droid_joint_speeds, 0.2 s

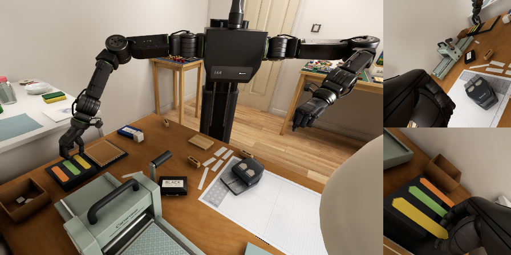R joints 86 81 -121 76 58 -30 64, 460 -625 40, 0 1 -100, 76 -65 0, 19, tips 12 24 105, 20 55 106, 6 56 105, -8 34 54, -18 33 48. L joints 106 67 -117 118 103 -30 -17, 476 167 203, 10 -16 -98, -51 84 -19, 0, tips 18 -37 67, 15 -39 104, 5 -37 63, -9 -34 55, -19 -32 50. Torso joints 688. Base. Camera 999 -198 520, -85 2 -53, 0 100 4

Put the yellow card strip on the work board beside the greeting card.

[0.00, 0.00, 0.00, 0.00, 0.00, 0.00, 0.00, 0.76, 0.000, -0.020, 0.003, 0.001, 0.010, 0.001, 0.001, 0.015, 0.003, 0.000, 0.000, 0.000, 0.000, 0.000, 0.000, 0.00, 0.00, 0.00, 0.00, 0.00, 0.00, 0.00, 1.00, 0.000, 0.000, 0.000, 0.000, 0.000, 0.000, 0.000, 0.000, 0.000, 0.000, 0.000, 0.000, 0.000, 0.000, 0.000, 0.000, 0.000, 0.000, 0.00]
